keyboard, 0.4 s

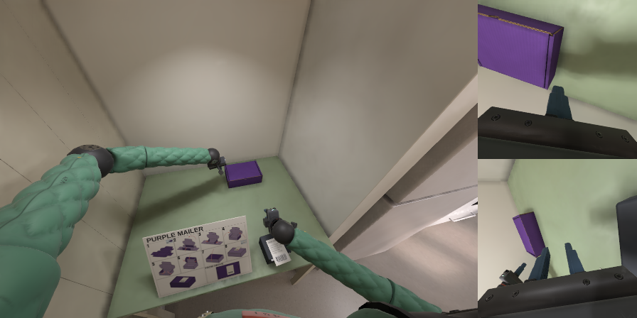R 148 777 432, -14 66 73, 13 75 -65, 30. L -128 768 768, 11 90 43, -96 20 -18, 0. Base. Head -5 41. Camera 913, 0 67 75, 100 0 0

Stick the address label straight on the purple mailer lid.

R> d21 r2 s88 i8 j1
